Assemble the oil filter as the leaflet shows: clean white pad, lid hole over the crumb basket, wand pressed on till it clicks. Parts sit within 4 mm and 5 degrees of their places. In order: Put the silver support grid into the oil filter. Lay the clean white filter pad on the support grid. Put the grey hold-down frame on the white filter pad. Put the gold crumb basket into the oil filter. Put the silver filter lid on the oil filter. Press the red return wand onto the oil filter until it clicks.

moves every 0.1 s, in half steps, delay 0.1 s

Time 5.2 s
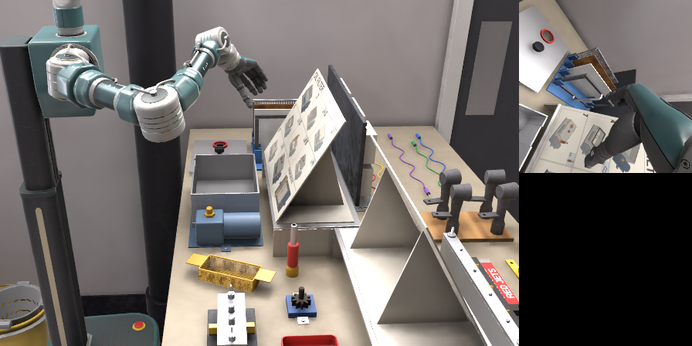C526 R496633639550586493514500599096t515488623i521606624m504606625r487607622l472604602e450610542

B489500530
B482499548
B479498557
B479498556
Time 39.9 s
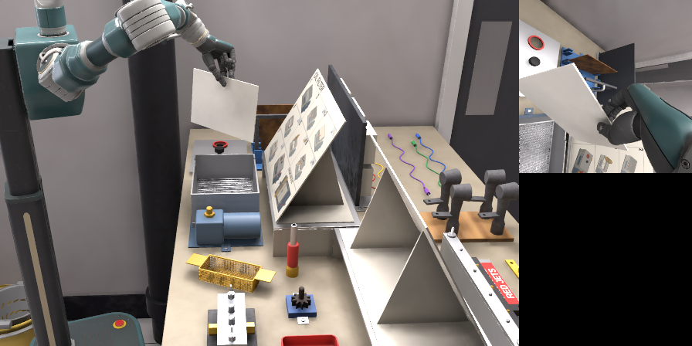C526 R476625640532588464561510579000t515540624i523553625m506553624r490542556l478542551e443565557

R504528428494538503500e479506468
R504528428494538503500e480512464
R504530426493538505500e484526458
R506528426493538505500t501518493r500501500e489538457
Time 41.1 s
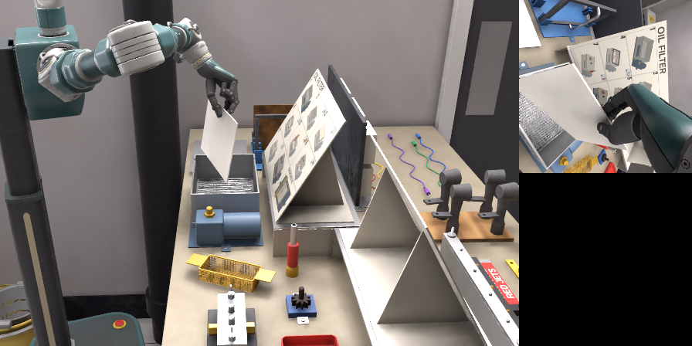C526 R476635611506585448590518540000t515540624i523553625m506553624r490543556l478542551e439575546

R509540495496496500500e502530484
R503558494496502500500e509540487
R492566497498512500500
R482558498500522500500
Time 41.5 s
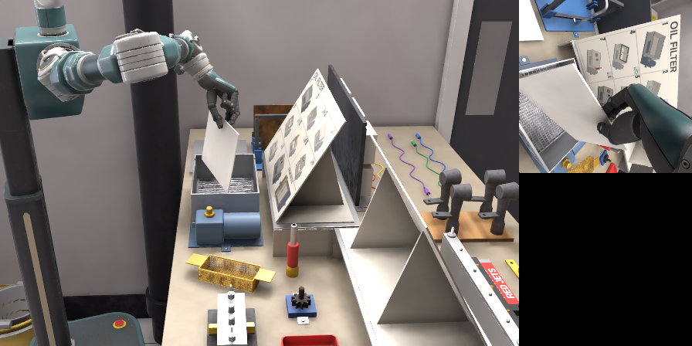C526 R475647609504584446592518535000t515540624i523553625m506553624r490543556l478542551e443581546

R474546497500530500500
R471542493500534500500
R471538493500532500500
R472534495500524500500
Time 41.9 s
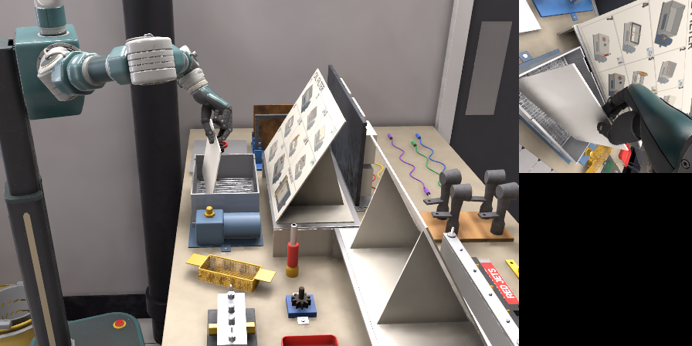C526 R469654607493585447597518515000t515540624i523553625m506553624r490543556l478542551e447584550

R476528497500514500500
R478522502500506502500
R482518502
R490512503
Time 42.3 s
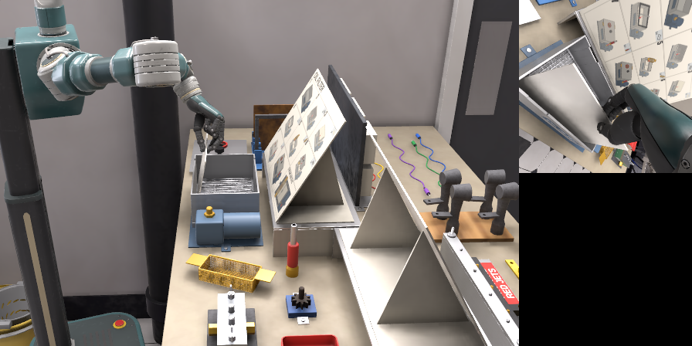C526 R464659606489585448598518509000t515540624i523553625m506553624r490543556l478542551e448585551

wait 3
Rt501509497i499495498m500496498
Rt501500500i500499500m500499500
Rt500499500i500501500m500501500
Rt500499500i500502500m500502500
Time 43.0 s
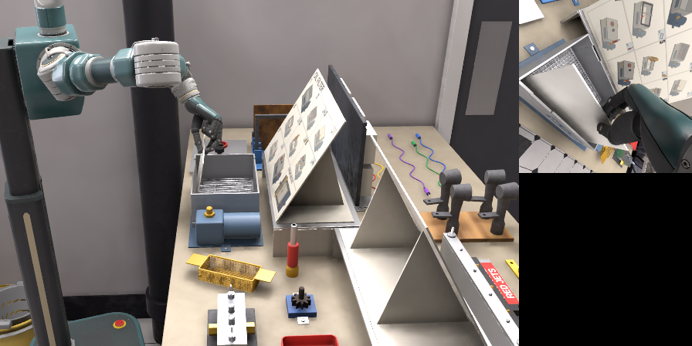C526 R463659606489585448598518509000t515538624i523554625m506553625r490543556l478542551e449586552

Rt500499500i500503500m500503500
Rt500498500i500503500m500503500
Rt500491500i500509500m500509500r500499504l500498503
Rt500486500i500509500m500514500l500499503
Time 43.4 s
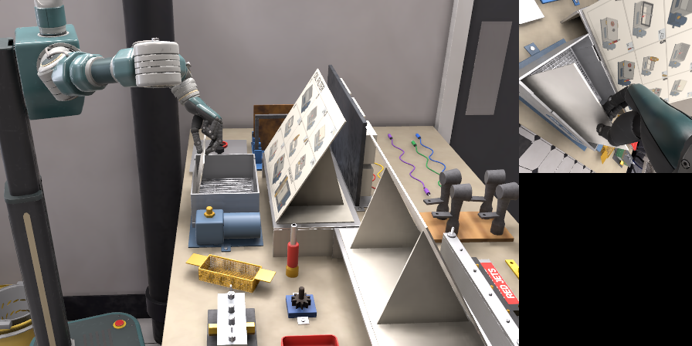C526 R463659606489585448598518509008t515535624i523558625m506558625r490543556l478542551e449586552

Rt500482500i500513500m500518500r500498507l501498506
Rt500481501i500515501m500519501l501500504
R502504504500500496500t500481500i500520501m500514501r500500503l500500503e494494495
R504506504501502492500t501484500i500520501m500516501r500500502l500500502
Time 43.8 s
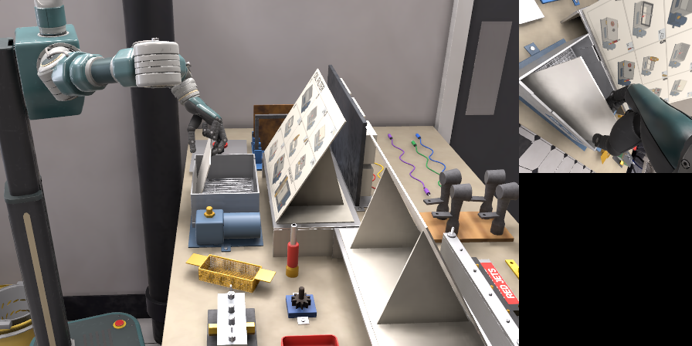C526 R463659606490585448598517509050t515513625i523577626m506580626r490541563l478540557e449585552

R506508505499502492500t501482500i500519500m500518500r500500502
R506508503t501485500i500520499m500520500
R508510503501500494500t500488499i500516498m500517499l501500501
R512512503501500492500t500491498r500499501
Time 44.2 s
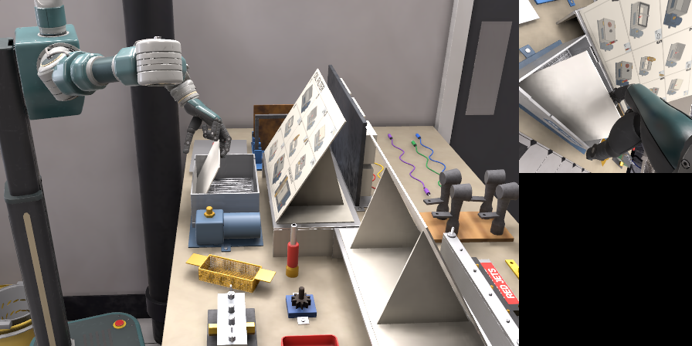C526 R465661607494585448599512508094t516494625i524603625m506602626r490541565l478540558e449585553

R516516504501500490500i500503499
R520520504501502488500l500499501
R524528503502502486500
R526532503502502484500
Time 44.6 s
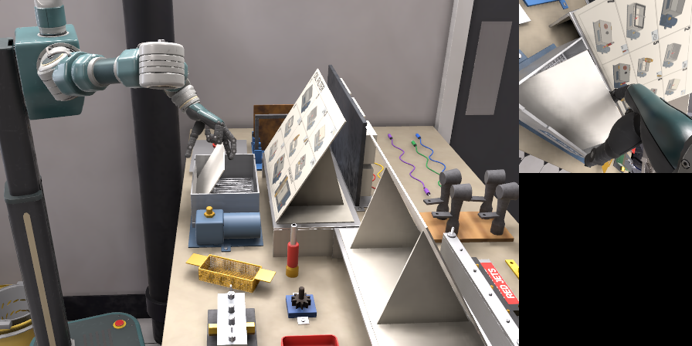C526 R469665607502586449600502507096t515488623i524606624m506606625r490540566l479539559e451588554

R528534503502502484500
R526534503502502484500
R526534505502500486500e504536496
R524534503499500490500
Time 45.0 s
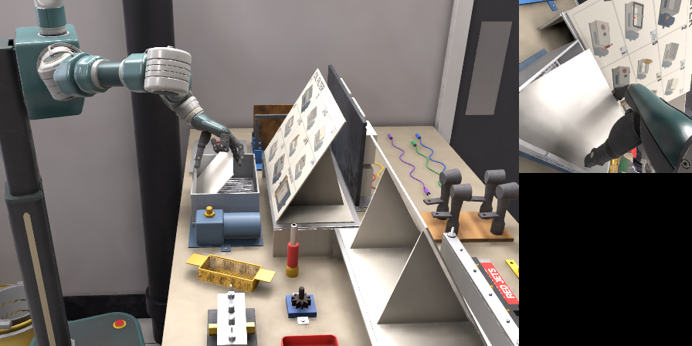C526 R474671607510586451599492506096t515488623i523607624m506606625r490540566l478539560e454593556

R520532502
R518530504e501522494
R516530504i501497501e497530488
R514528502e496528485
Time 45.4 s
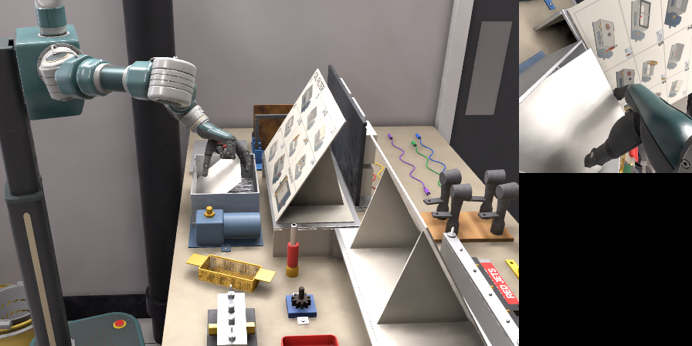C526 R479677608512586451599489506096t515488623i523608623m506606625r490540566l478539560e455599557

R510526501i501496502e497516490
R506522501e498508498
R502508502i501496502
R500490502
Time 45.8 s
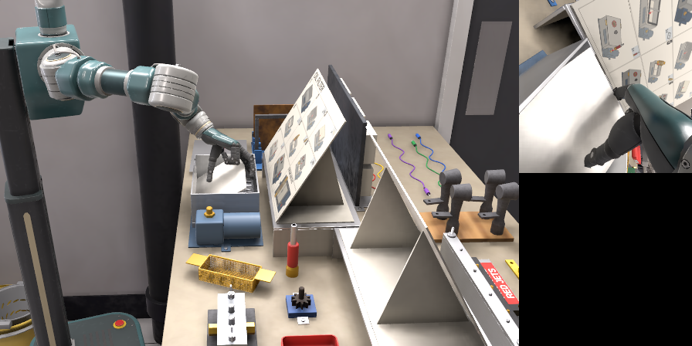C526 R481680608512586450599489506096t515488623i524607624m506606625r490540566l478539560e455601557

R498470502i500495502
R498458502
R500466502i499500500
R502488502500500500500i500503499
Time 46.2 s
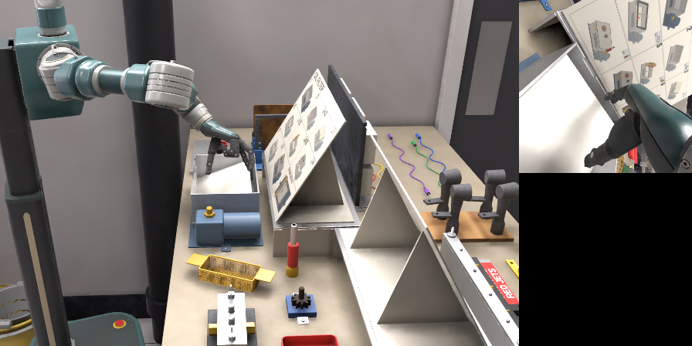C526 R480672607512586450599490506096t515488623i524603625m506606625r490540566l478539560e453598555

R504500504i500503499
hold
hold
hold
hold
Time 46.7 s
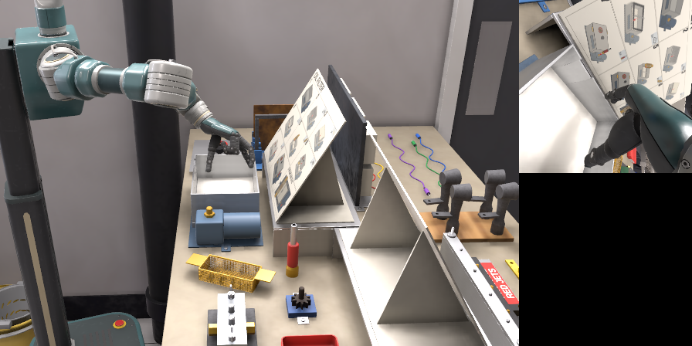C526 R481672607512586451599489506096t515488623i524605624m506606625r490540566l479539560e453598555

hold
Ri499500500r500500503l501500501
Ri498500500m499500500r499502526l501498514
Ri498500500m498500500r497528551l499510538
Ri498500500r497559551l494540547
Rr499559530l490562530
Rr500542506l494552507
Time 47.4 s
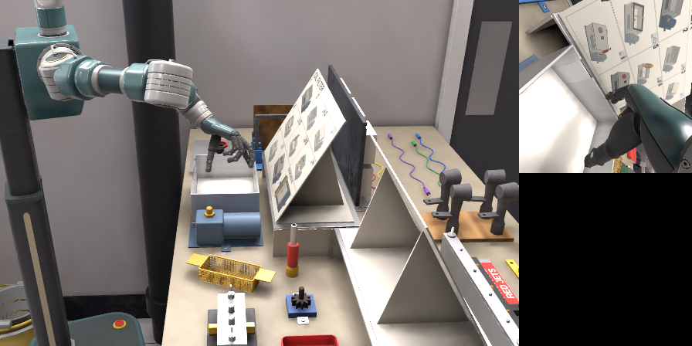C526 R481672607512586451599489506096t515488623i521606624m504606625r487588624l474573610e453598555

hold
Rr500508498l501510495
R502500502t500506501i500498500m500498500r500501499l501498501
R497478510502494504500t500512501i500493501m500492500r500494499l500495502
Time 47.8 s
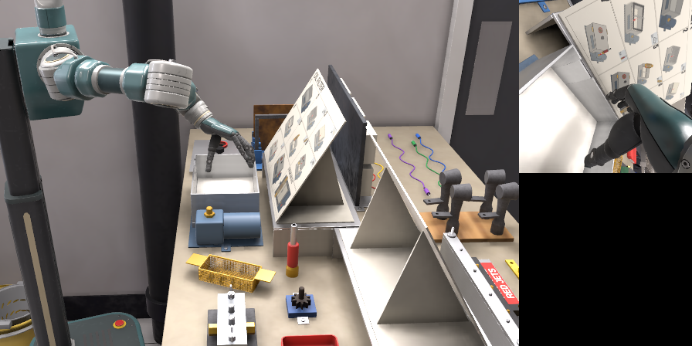C526 R481672607512586451599489506096t515488623i521605624m504606625r488605622l472598606e453598555

R490448517501486506500t500516501i500488501m500488500r500488500l500489504e479468474
R491424529503478510500t499514500i500486500m500488500r500488500e473456471
R496416540504472515500t499506500i500488500m500488500r500487500l500496501e471458473
R510430553504468517500t500502500i500499500m500493500r500495500e480466484
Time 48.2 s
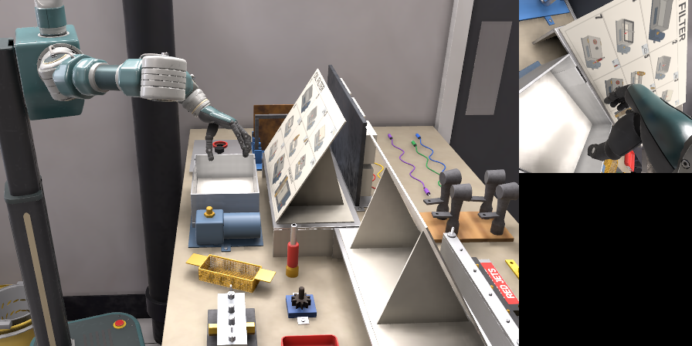C526 R479659612513588454598495518072t515505624i521591625m504594625r488593622l472588609e449590551

R527454563504466519500t500509500i500498500m500498500r500494500e492474499
R541472571504466519500t500503500i500498500m500499500r500499500l500499500e503482510
R544478573506466517500t500503500i500495500m500496500r500497500e506484517
R544482573506466517500t500504500i500498500m500498500
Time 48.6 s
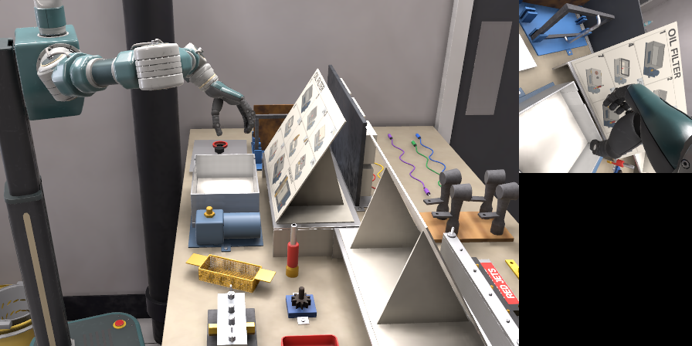C526 R484650625512591459591507542063t515510624i521587625m504589625r488587621l472587609e451586555

R545482571506466517500t501513499i500494500m500496500
R545482571506466517500t500499500i500499500m500499500
R547482571506466517500m500498500
R547482571506466517500
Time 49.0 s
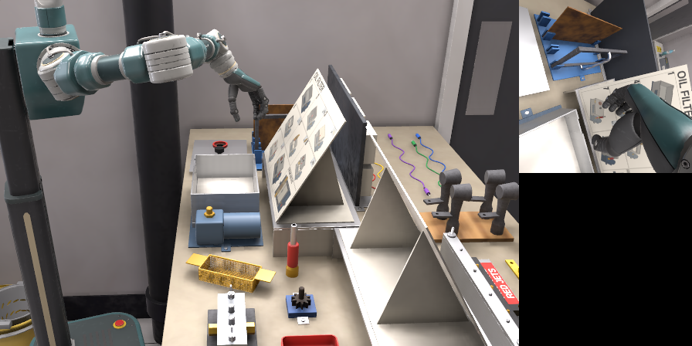C526 R493645640509594466576516563054t515515624i521583625m504585625r488585621l472587609e455584563

R546482573504466517500
R546482573504466517500e519498550
R547484571506466517500e518502552
R554494572504468515500e521512565
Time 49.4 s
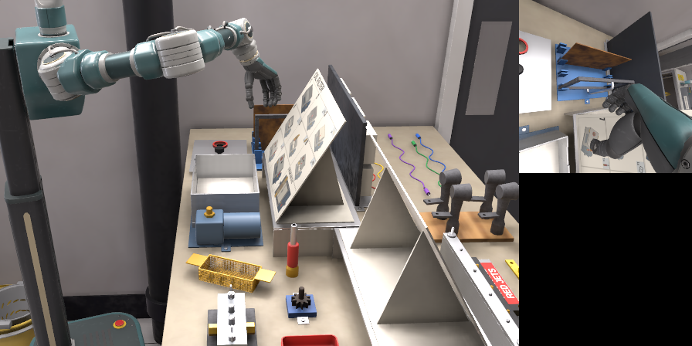C526 R502641656504596471555522581060t515510624i521584625m504584625r488585621l472587609e460585576

R566508574505470513500e525526581
R577532567503480508500e523532587
R585552553502490504500
R574554538
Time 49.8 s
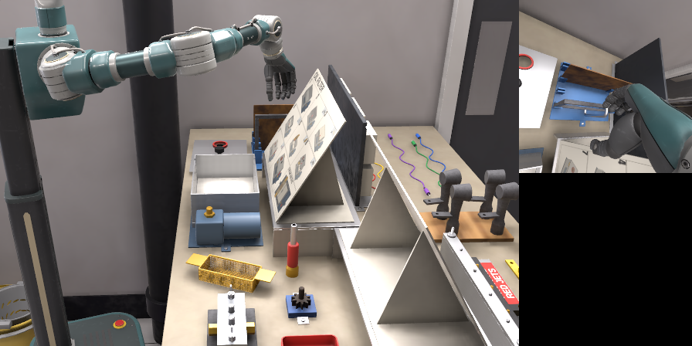C526 R516644671500597474537524590060t515510624i521585625m504584625r488585621l472587609e465593596

R559546529
R536528516
R517514508
hold
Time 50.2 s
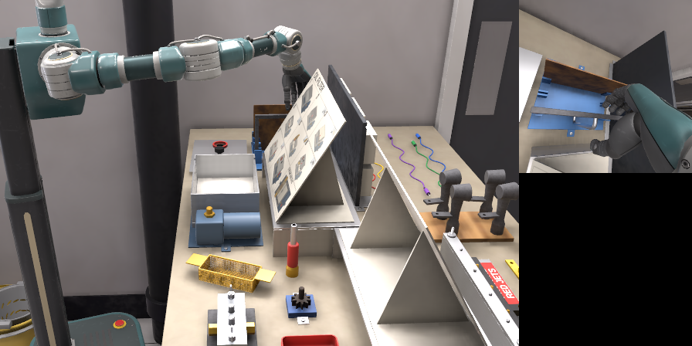C526 R525652676499597475536524590060t515510624i521585625m504584625r488585621l472587609e465599606

hold
R499530508t500502500i500498500m500498500r500498500l500499500
R497558514t500505500i500495500m500495500r500495500l500495500
R499574512498498500500
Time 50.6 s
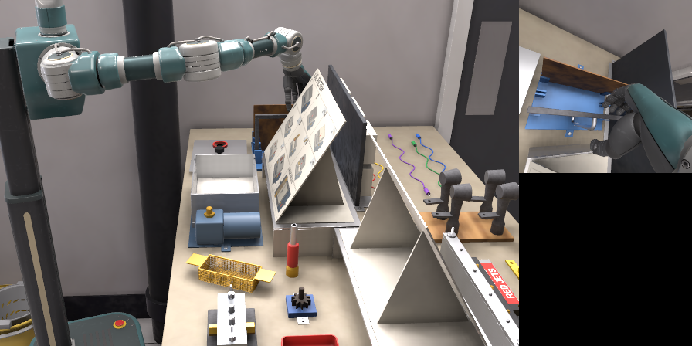C526 R525658677500597475536524590056t515511624i521583625m504582625r488583622l472585609e465601606

R503572506t500505500i500495500m500495500r500495500l500496500e501524490
R504566502t500504500i500495500m500495500r500495500l500499500e501518490
R504554502t500499500i500499500m500499500l500501500
R504532504t500507500i500496500m500498500r500497500l500501500
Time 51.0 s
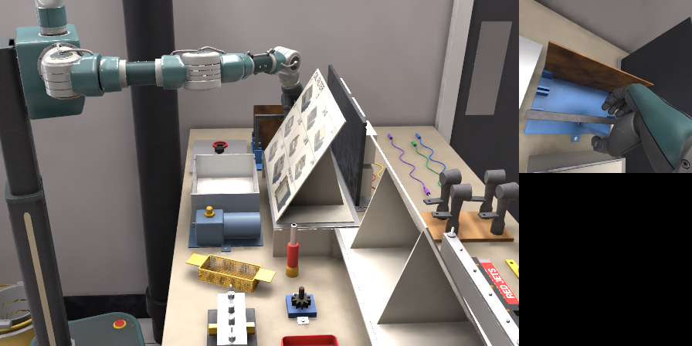C526 R525671677500597474536524590046t515516624i521577625m504577625r488577622l472581609e466607607

R504512504t500501500i500498500l500498500
Rt500507499i500496499m500498499l500496500
Rt501518496i500490498m500494499
Rt500499500i500501500m500499500
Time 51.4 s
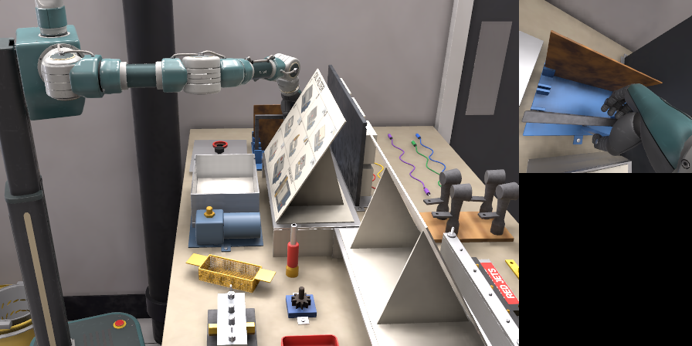C526 R525672677501597474536524590039t515520624i521574625m504575625r488576622l472579609e466608607

Ri500503501m500501501
hold
R506504505
hold
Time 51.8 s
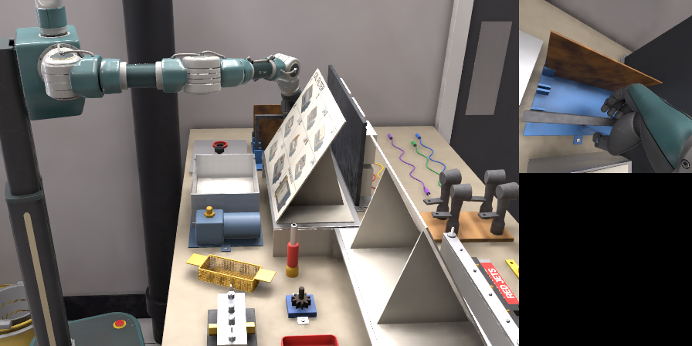C526 R525672677501597474536524590041t515519624i521575625m504575625r488576622l472578609e466608608

hold
hold
Ri500492500m500493500r500493500l501503500
Ri502494501m499494501r498494501l502500501
Ri501487497m499493500r499488497l502500501
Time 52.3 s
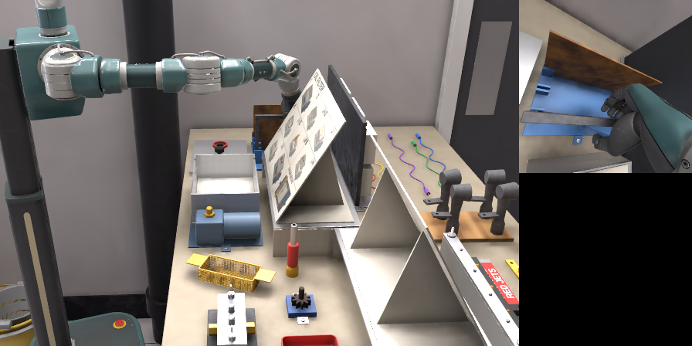C526 R525672677500597474536524590039t515518624i521571626m504572626r488573622l473580609e466608608

Ri501487497m500492500r499488496l501501500
Ri500487496m500491499r501488496l500504500
Ri499488495m500491498r501489495
Ri499488495m500491498r501489495l501503500
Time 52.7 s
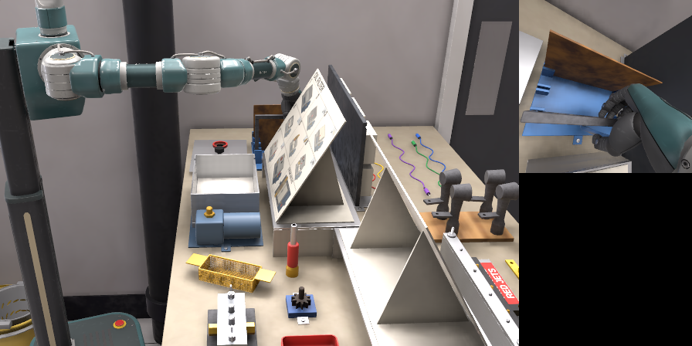C526 R525672677500597474536524590026t515518624i522556622m504562625r487559618l473582610e466608608

Ri498489494m501491497r501489494l500504500
Ri499489493m501492497r501490494
Ri499490493r502490493l500505499
Ri499492493m500497499r502491493
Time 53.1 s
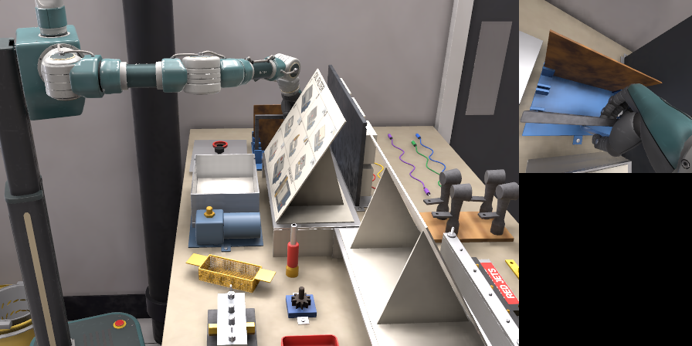C526 R525672677500597474536524590014t515518624i521542614m504552622r488546611l472586610e466608608

Ri498494494m500499500r502491492
Ri500496495r502492492
R504500504i500497496r501494493
R504498504i500498496r500496494
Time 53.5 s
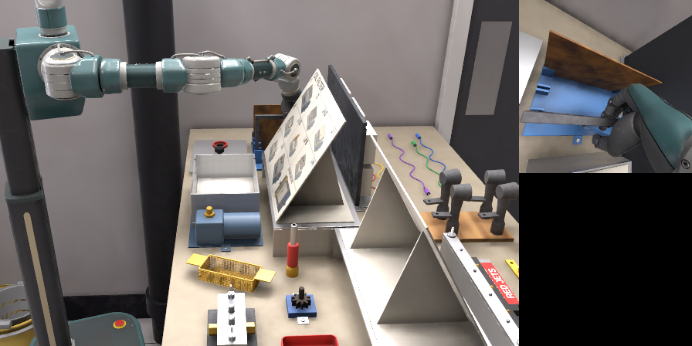C526 R525672677500597474536524590009t515518624i519534607m504550622r491534601l472589609e466608608

R504494504i500499496r500498495
R504492502i500499496r500499496
R504482500i500499496r500499496
R504466498i500499496r500498495
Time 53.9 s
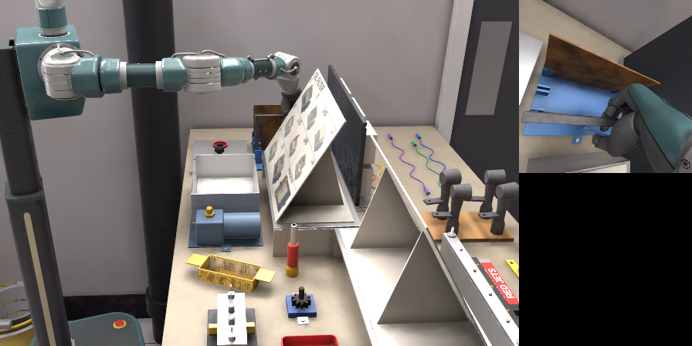C526 R525671677500597474535524590008t515518624i519532602m504550622r491533596l473589609e466607607

R504446496i500499496r499497494
R503432494i500499496
R490422497i500498495e498446464
R474416501r500498497e496436459
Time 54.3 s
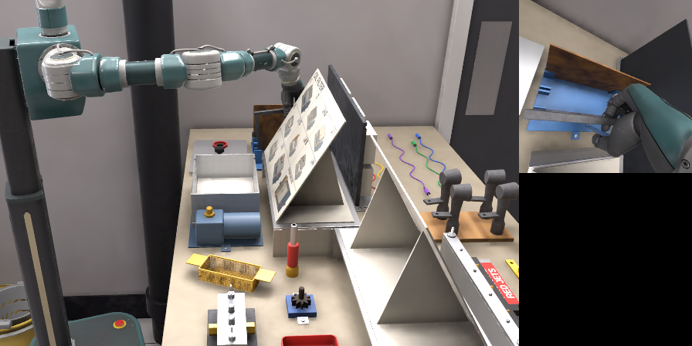C526 R524660675500596474535525590009t515518624i520533600m504550622r490532592l473589609e466601604

R455410505r500499497
R445408506i499497496
R435410505502502502500r499499497
R428418500r499498496
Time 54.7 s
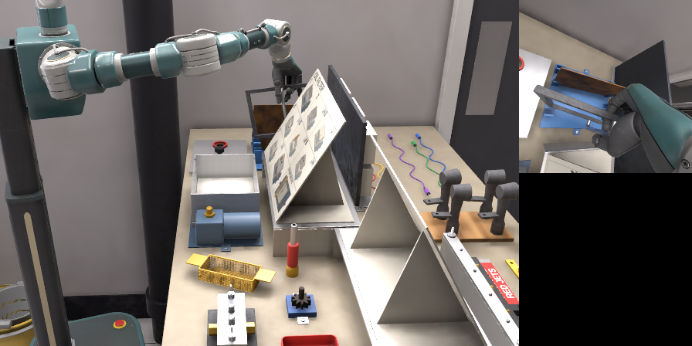C526 R514641675501597474536524590008t515518624i519532597m504550622r490531590l473589609e464589596

R418430493e480442444
R411442486500502500500r500498497
R406458478500506502500i500499498
R405468470500508502500r500499499
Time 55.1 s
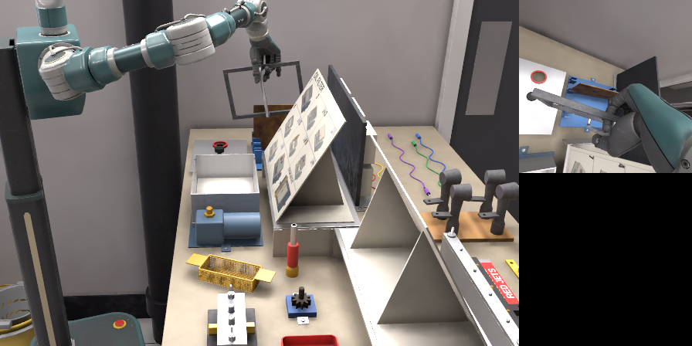C526 R495627672500597475537524590008t515518624i519531596m504550622r489530588l473589609e460580584

R410480454502514502500e470472422
R422490437502522504500e465478414
R448506422501530506500r500499498e463492412
R473516415501536506500
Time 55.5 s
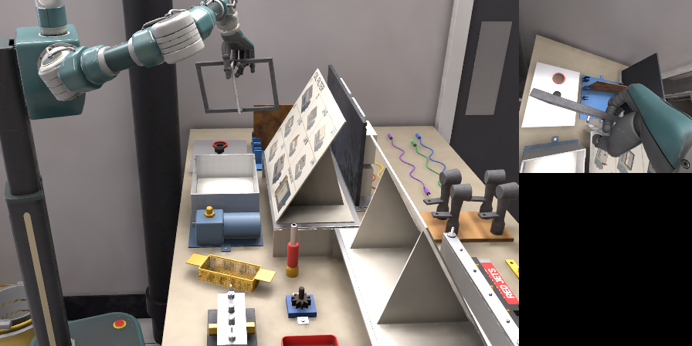C526 R476624658494597476551523583008t515518624i519531596m504550622r489531589l473589609e454576568

R489522412501538506500
R497524415501538506500
R499524417502538504500
R497524417502538504500
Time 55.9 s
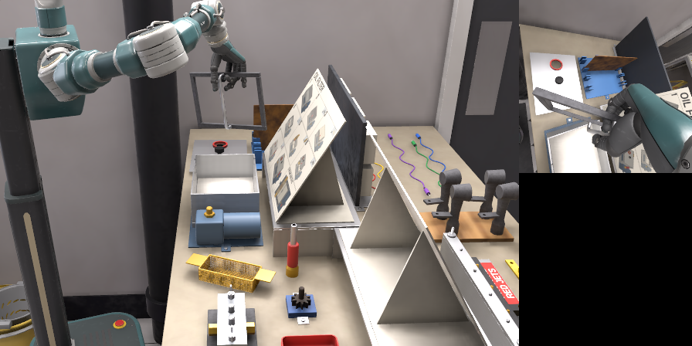C526 R474629640485597480569524568008t515518624i519532596m504550622r489530588l473589609e447582551

R497524415502538504500e446526424
R497524415502538504500
R497524417500536504500
R497524419499536506500i500499498
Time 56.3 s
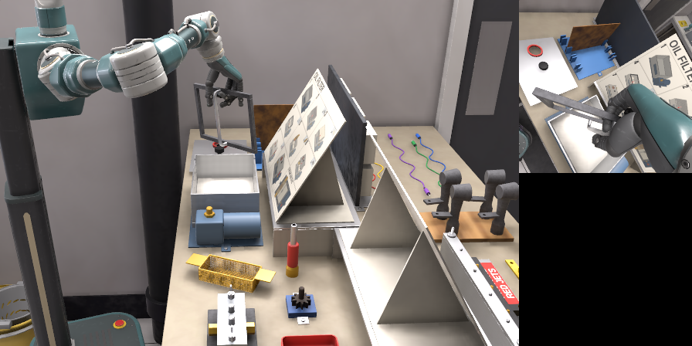C526 R472635619477597488586526544008t515518624i519532596m504550622r489530588l473589609e436589537

R499520432500530504500r500499499
R499514450500522502500
R501506476500512502500
R500500496
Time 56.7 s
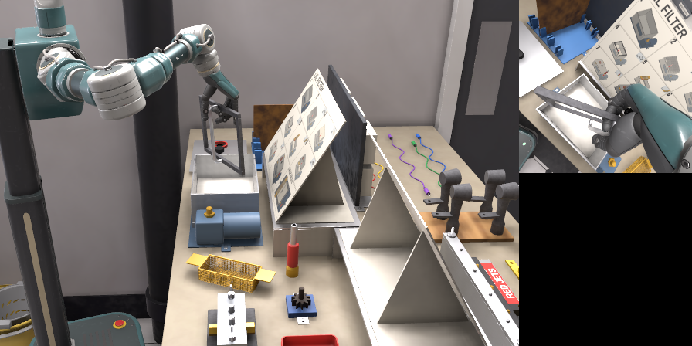C526 R472638608473596493592527529008t515518624i519532597m504550622r489530588l473589609e429595530

hold
hold
Ri500498497
hold
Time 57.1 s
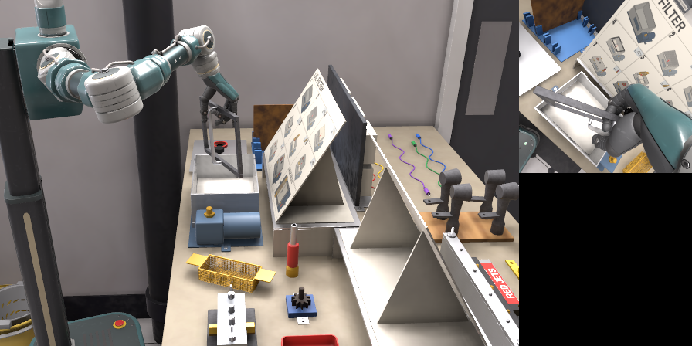C526 R471638608473596493592528528008t515518624i519532597m504550622r489530588l473589609e429595530

hold
hold
hold
hold
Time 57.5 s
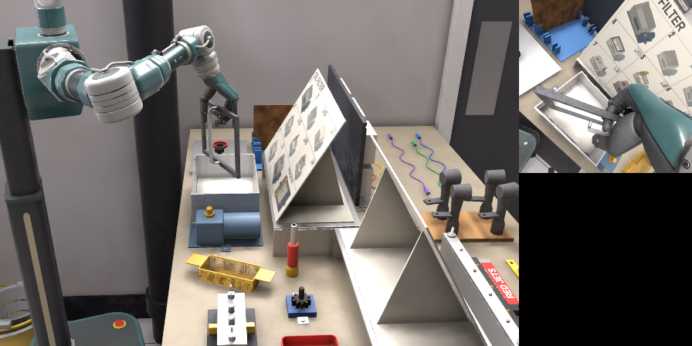C526 R471638608473596493592528528008t515518624i519532597m504550622r489530588l473589609e429595530

hold
R506504499506490503500
R507514495510480505500
R507530495510482505500
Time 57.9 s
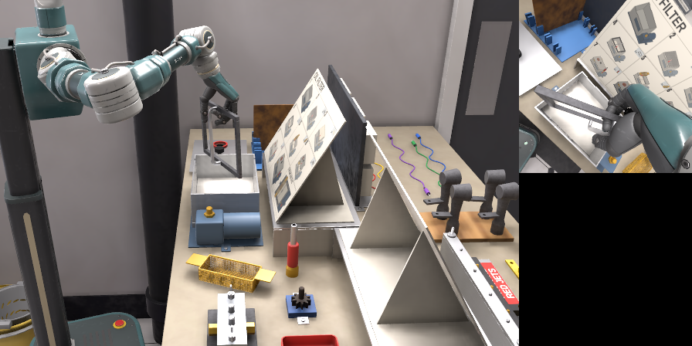C526 R472639607472596494590529534008t515518624i520532597m504550622r489530588l473589609e428597528

R504542498506490503500
R502556502
R497560506500502500500
R491550505500514500500
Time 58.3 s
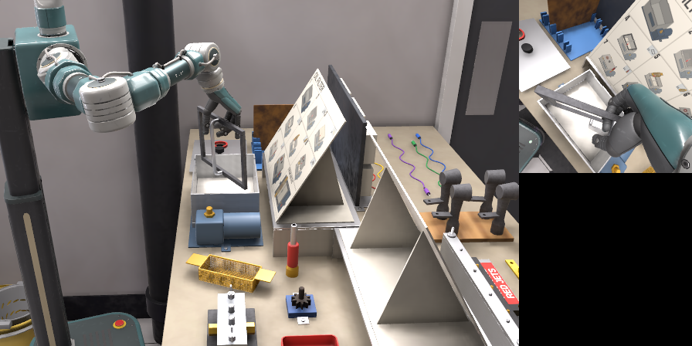C526 R472650606470595495587529541008t515518624i520532597m504550622r489530588l473589609e426600527

R487534505500528500500i499497497
R483522504500534500500
R481518506500536500500
R479518506498538500500
